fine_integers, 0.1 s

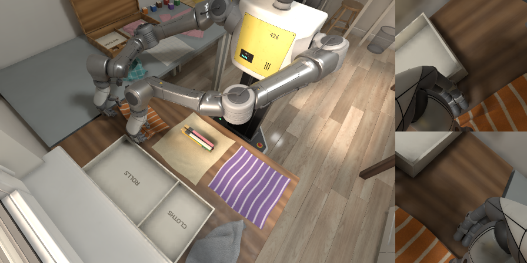R 630 -405 36, -42 0 -91, 91 0 -42, 28, tips 15 28 134, 25 73 135, 6 73 135, -11 73 132. L 627 -215 35, -43 0 -90, -90 0 43, 27, tips 15 -29 135, 25 -73 136, 7 -72 135, -11 -74 131. Base. Camera 881 251 774, -46 -32 -83, -64 77 6
63023,-40459,3559,-19759,-19808,4405,2831,1490,2841,13432,2497,7288,13506,631,7295,13500,-1144,7335,13158,62745,-21454,3461,19783,-19777,-4476,2745,1493,-2870,13454,2501,-7301,13550,678,-7169,13534,-1133,-7365,13132,0,0,0

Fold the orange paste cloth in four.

63795,-40567,4281,-20056,-20107,3950,3146,1490,2741,13432,2497,7388,13506,631,7394,13500,-1143,7614,13158,63440,-21407,4195,20097,-20110,-3903,3133,1493,-2770,13454,2401,-7301,13550,678,-7469,13534,-1132,-7553,13131,-1,26,5
